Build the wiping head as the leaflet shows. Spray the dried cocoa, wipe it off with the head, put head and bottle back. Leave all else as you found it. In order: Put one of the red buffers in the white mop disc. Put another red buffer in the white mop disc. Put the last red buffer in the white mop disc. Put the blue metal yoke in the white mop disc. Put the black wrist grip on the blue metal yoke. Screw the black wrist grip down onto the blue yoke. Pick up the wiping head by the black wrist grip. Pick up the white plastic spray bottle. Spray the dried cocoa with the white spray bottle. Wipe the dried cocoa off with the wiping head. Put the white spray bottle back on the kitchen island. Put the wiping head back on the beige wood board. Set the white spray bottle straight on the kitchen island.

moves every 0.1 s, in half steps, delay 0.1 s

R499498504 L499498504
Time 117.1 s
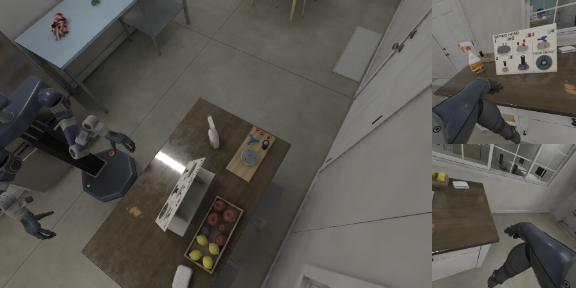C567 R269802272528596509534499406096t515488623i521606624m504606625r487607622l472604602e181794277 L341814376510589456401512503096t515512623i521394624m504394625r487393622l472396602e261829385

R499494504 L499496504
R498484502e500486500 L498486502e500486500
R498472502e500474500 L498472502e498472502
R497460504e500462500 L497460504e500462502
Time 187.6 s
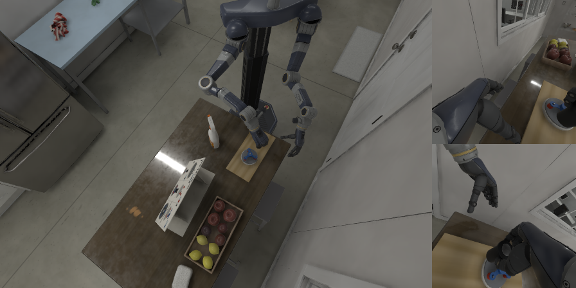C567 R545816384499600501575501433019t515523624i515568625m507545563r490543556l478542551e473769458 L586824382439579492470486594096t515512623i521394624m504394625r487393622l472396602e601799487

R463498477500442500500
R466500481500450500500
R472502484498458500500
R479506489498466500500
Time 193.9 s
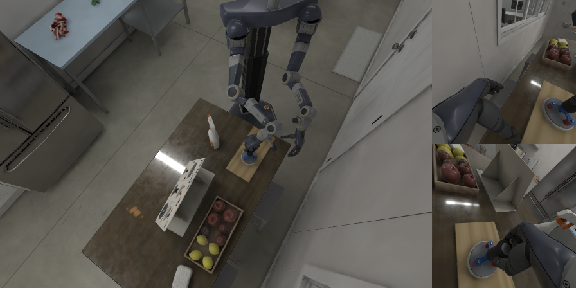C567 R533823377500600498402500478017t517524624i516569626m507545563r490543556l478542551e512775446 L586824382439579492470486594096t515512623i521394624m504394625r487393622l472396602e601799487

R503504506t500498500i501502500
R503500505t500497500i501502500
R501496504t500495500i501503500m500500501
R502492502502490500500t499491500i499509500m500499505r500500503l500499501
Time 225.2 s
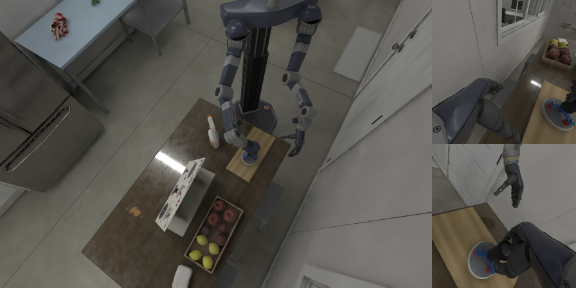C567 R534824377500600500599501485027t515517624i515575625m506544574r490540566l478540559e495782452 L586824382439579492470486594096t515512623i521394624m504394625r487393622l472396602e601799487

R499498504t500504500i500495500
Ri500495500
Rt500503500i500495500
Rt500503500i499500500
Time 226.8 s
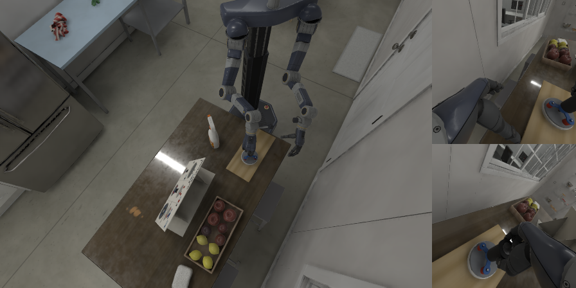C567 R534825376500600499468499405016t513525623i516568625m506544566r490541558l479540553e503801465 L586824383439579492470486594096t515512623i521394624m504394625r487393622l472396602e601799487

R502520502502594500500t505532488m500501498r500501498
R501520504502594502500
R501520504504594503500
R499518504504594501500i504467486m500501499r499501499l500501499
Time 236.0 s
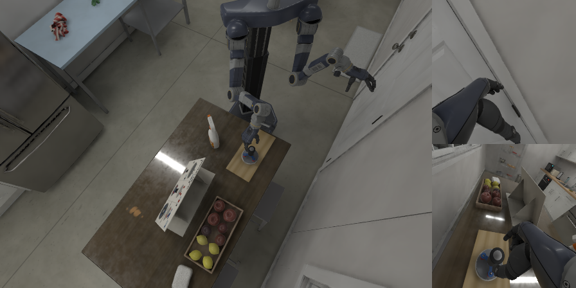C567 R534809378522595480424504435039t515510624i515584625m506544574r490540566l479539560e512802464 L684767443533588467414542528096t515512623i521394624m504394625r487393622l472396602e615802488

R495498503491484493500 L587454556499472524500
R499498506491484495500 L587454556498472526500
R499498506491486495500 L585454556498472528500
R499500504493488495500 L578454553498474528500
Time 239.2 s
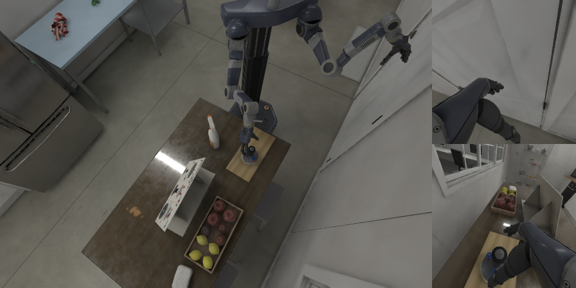C567 R534813378534591476439501421096t515488623i523605624m506606626r490540566l479539560e508809474 L718747466503596472401500489096t515512623i521394624m504394625r487393622l472396602e643757469

R500540500498498500500t500515501i500487500m500489500
R500546500496498499500t500513500i500489499m500487500
R500548502t500511500i500495500
R498546502t500506500i500495500m500495500
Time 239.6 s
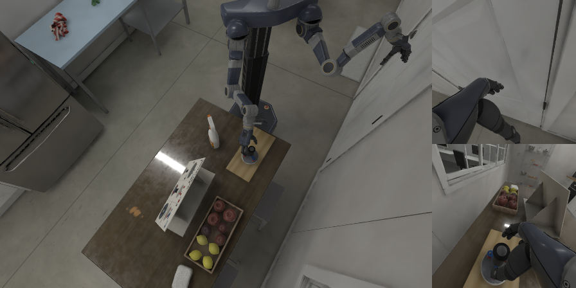C567 R534822378534590475440500420067t515505624i523587625m506588625r490540566l479539560e508813479 L718747466503596472401500489096t515512623i521394624m504394625r487393622l472396602e643757469

R498542502t500504500i500497500m500499500
R499534504t501511500i500493500m500496500r500500498l500500498
R500520502t500504500i500498500m500498500r500499500l500500499
R500508502t500499500i500501500r500500501l500500501
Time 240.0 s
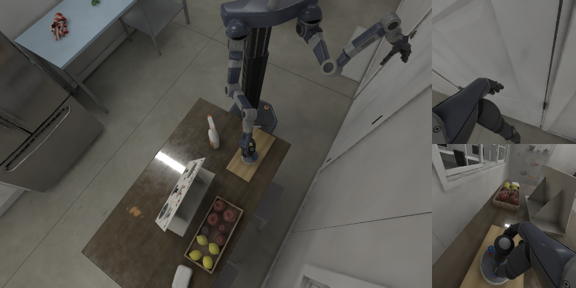C567 R534831378534590474440500420053t515514624i523581625m506583625r490540565l479539559e509814482 L718747466503596472401500489096t515512623i521394624m504394625r487393622l472396602e643757469

Rr500500501l500500501
hold
Rt500498500
Rt500505500i500495500m500495500
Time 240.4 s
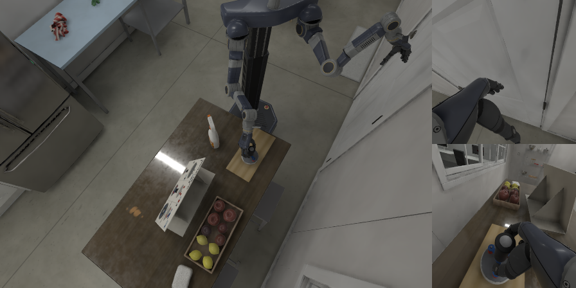C567 R534831378534590474440500420057t515511624i523583625m506583625r490540566l478539560e509814483 L718747466503596472401500489096t515512623i521394624m504394625r487393622l472396602e643757469

R498498502
Ri500495500m500495500
Rt500504500i500495500m500495500
Rt500504500i500495500m500495500
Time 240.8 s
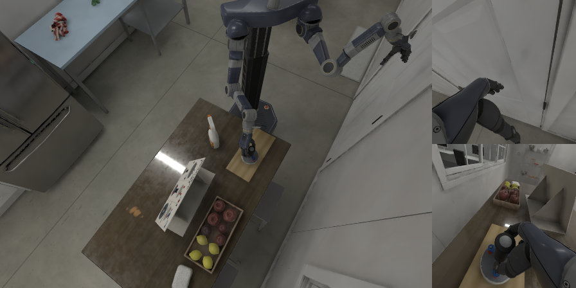C567 R534831378534590474440500420046t515516624i523577625m506577625r490540566l478539560e509814483 L718747466503596472401500489096t515512623i521394624m504394625r487393622l472396602e643757469

Rt500504500m500495500
Rt500504500i500496500m500495500
Rt500504500i500496500m500495500
Rt500504500i500496500m500495500
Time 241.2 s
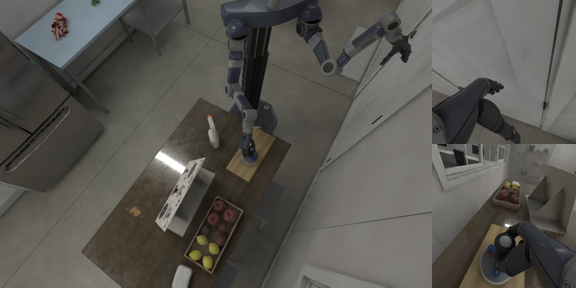C567 R534831378534590474440500420035t515521624i523572625m506571625r490540566l478539560e509814483 L718747466503596472401500489096t515512623i521394624m504394625r487393622l472396602e643757469

Rt500504500i500496500m500495500
Rt499500500i500496500m501500500
Ri500496500
Rt501516496i500494498m500492497r500500499l501500499
Rt503532490i499488496m499484494r500500497l501500497
Rt503532489i498487496m499484494
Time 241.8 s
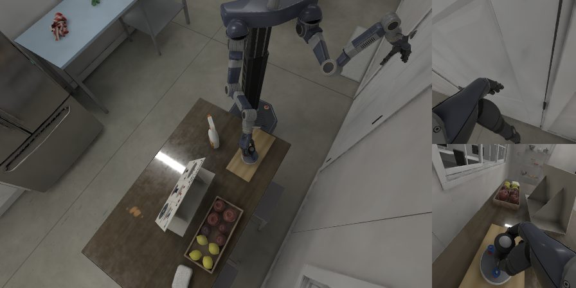C567 R534831378534590474440500420029t515524624i524568625m506568625r490540565l479539558e509814483 L718747466503596472401500489096t515512623i521394624m504394625r487393622l472396602e643757469

Ri498486496m499484494r500500497l501500497
Rr500500497l501500497
hold
Rr500500497l500500498
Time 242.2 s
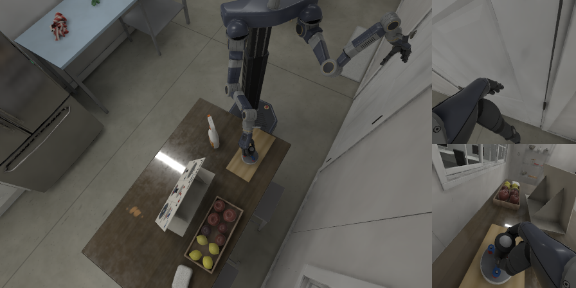C567 R534831378534590474440500420028t515525624i524568625m506568625r490540561l479539555e509814483 L718747466503596472401500489096t515512623i521394624m504394625r487393622l472396602e643757469

Rr500500497l500500498
hold
hold
Rr500501498l500501499
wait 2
Rt504530490r499501499l500501499
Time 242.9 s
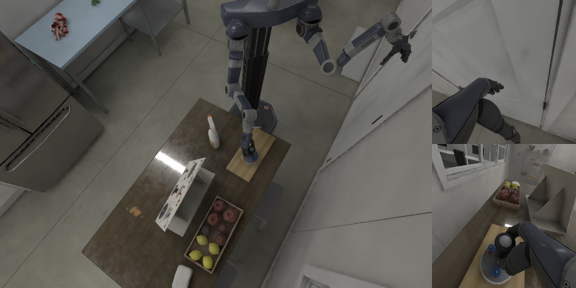C567 R534831378534590474440500420028t515525624i524568625m506568625r491540557l479540552e509814483 L718747466503596472401500489096t515512623i521394624m504394625r487393622l472396602e643757469

R498484502
R498464502
R491438505496498499500t504534487i498484495m500482493r500502499l500501499e489488480
R476418511494494501500t504537484i498482494m500480492
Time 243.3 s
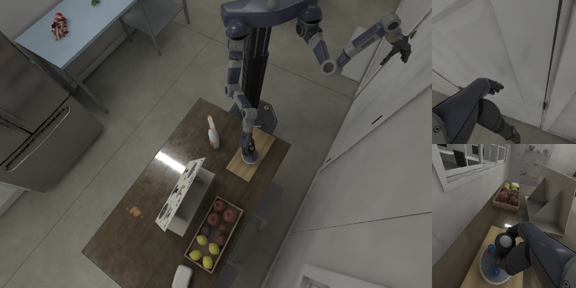C567 R534824378534590474441499419028t516525624i524568625m506568625r490542556l478541551e508813481 L718747466503596472401500489096t515512623i521394624m504394625r487393622l472396602e643757469

R455410516488490502500t505541481i497480493m500479490
R436416524480484501500
R433432533474474500500
R446446541470462500500t504540482i498479493
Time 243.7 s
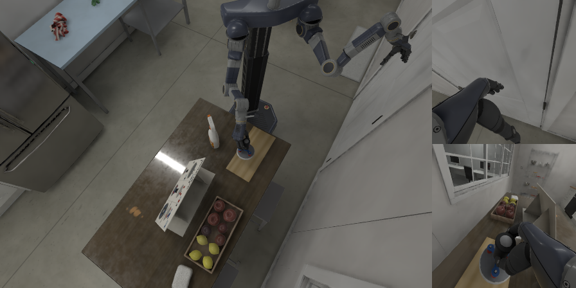C567 R522807382537586466452487413028t516525624i523568625m508568625r490543556l478542550e503814484 L718747466503596472401500489096t515512623i521394624m504394625r487393622l472396602e643757469

R477466549473454502500
R519490555481448505500
R550500561491444507500
R565494569501442508500
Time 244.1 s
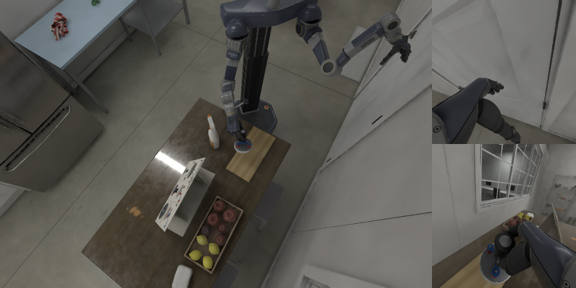C567 R524803394548583470488472405028t516525624i525568625m508568625r490543556l478542550e502818494 L718747467503596472401500489096t515512623i521394624m504394625r487393622l472396602e643757469

R562476577509446509500
R548456579515450510500
R534440579516456512500e456468441
R520428577518462513500
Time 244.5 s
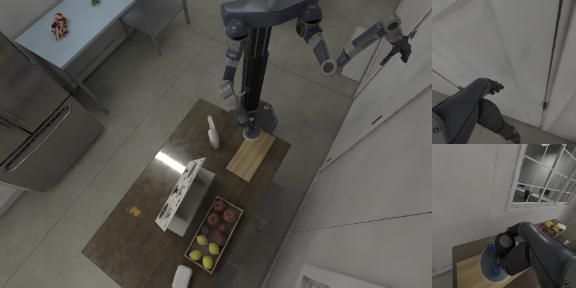C567 R535795412547588496527481406028t516525624i525568625m508568625r490543556l478542550e496814488 L718747466503596472401500489096t515512623i521394624m504394625r487393622l472396602e643757469

R509424570519468511500
R501424563515472508500e453442433
R497430554513478506500e440436449
R494438546513482506500e435434461
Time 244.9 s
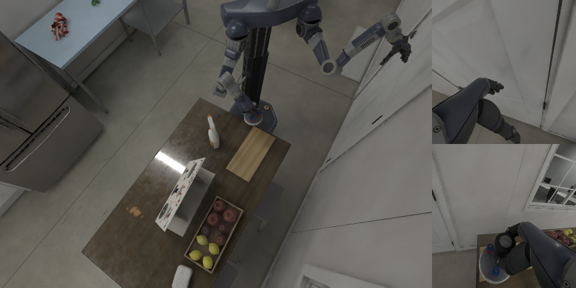C567 R536779426540591514547493412028t516525624i525568625m508568625r490543556l478542550e485802475 L718747466503596472401500489096t515512623i521394624m504394625r487393622l472396602e643757469

R493448537511486506500e441438472
R494458529507490505500e454448480
R495472520506494503500t505541481e467462489
Re478480499
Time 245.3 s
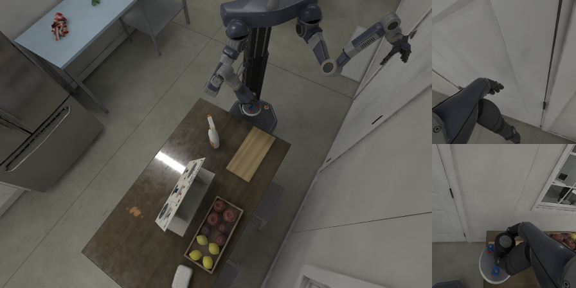C567 R534770433535591523555500416028t516525624i525568625m508568625r490543556l478542550e475791470 L718747466503596472401500489096t515512623i521394624m504394625r487393622l472396602e643757469

R500494502
hold
hold
hold
B499499500
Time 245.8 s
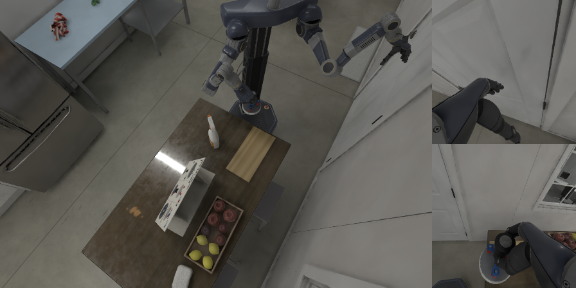C567 R534770433535591523555501416028t516525624i525568625m508568625r490543556l478542550e474790470 L718747466503596472401500489096t515512623i521394624m504394625r487393622l472396602e643757469

B496496501
R499498504 B491491501
B486487502
B482482503
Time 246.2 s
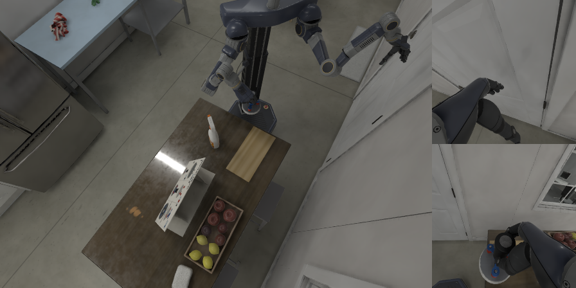C567 R533770434535591524555501416028t516525624i525568625m508568625r490543556l478542550e470790473 L716748468503596472401500489096t515512623i521394624m504394625r487393622l472396602e639757472

B477478503
B473474504
B469470505
B466466505
